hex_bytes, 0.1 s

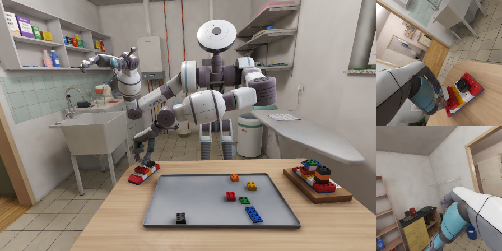R -403 -13 863, 11 54 -84, -85 -39 -36, 119, tips 21 -14 152, 30 130 154, 6 130 155. L -247 394 758, -22 91 -36, 88 3 -47, 13, tips 24 -34 153, 26 -79 155, 9 -56 79. Camera 482, -1 29 96, 100 5 0

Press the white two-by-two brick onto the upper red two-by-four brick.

800800800800800800000800800800800800800800800800804801809800800800FFD800800800800800800800800800
